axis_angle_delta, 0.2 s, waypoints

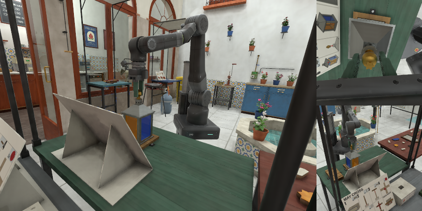R 278 -406 1055, 1 1 -100, -90 44 0, 40. Camera 997 -379 1192, -96 10 -26, 9 99 4

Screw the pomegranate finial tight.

position: 0.0 0.1 0.0; rotation: -0.01 0.00 1.00 25.3
